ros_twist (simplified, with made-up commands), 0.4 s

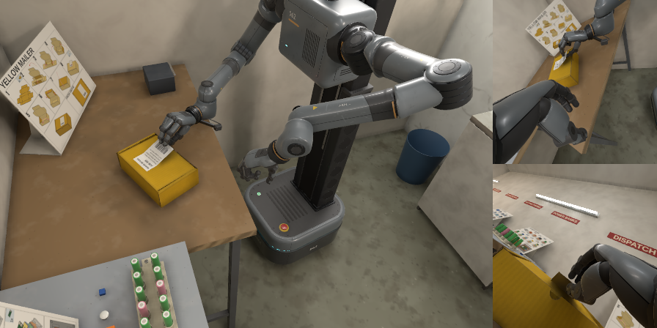R 622 -13 905, 81 31 -50, 43 26 86, 7, tips 17 34 122, 24 57 123, 6 56 123, -14 43 57. L 445 281 938, -5 4 -100, -65 76 6, 45, tips 17 -16 123, 26 -77 124, 6 -77 124, -13 -40 66. Base. Camera 866 867 1743, -37 -58 -72, -87 49 5

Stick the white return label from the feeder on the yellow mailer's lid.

right_twist: {linear: {x: -0.051, y: -0.016, z: 0.008}, angular: {x: 0.00, y: 0.00, z: 0.00}}
right_gripper: {position: 0.005}
right_thumb: {thumb_x: 0.001, thumb_y: 0.002, thumb_z: -0.001}
right_index: {index_x: 0.000, index_y: 0.000, index_z: 0.000}
right_middle: {middle_x: 0.000, middle_y: 0.000, middle_z: 0.000}
right_ring: {ring_x: 0.000, ring_y: 0.000, ring_z: 0.000}
left_twist: {linear: {x: 0.000, y: 0.000, z: 0.000}, angular: {x: 0.00, y: 0.00, z: 0.00}}
left_gripper: {position: 0.044}
left_thumb: {thumb_x: 0.000, thumb_y: 0.000, thumb_z: 0.000}
left_index: {index_x: 0.000, index_y: 0.000, index_z: 0.000}
left_middle: {middle_x: 0.000, middle_y: 0.000, middle_z: 0.000}
left_ring: {ring_x: 0.000, ring_y: 0.000, ring_z: 0.000}
cmd_vel: {linear: {x: 0.000, y: 0.000}, angular: {z: 0.000}}
